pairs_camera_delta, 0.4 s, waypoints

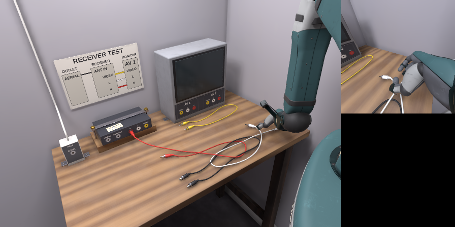R 355 41 900, -39 39 83, 75 -39 53, 12, tips 17 28 106, 17 66 108, 7 43 75. Camera 568, -8 -85 -52

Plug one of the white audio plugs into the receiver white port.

position x=-25 y=+2 z=+45 rotation rx=-0.1 ry=-2.7 rz=-1.9 grip=+1 thumb thumb_x=+0 thumb_y=-1 thumb_z=+0 index index_x=+0 index_y=+0 index_z=+1 middle middle_x=+0 middle_y=+0 middle_z=-1
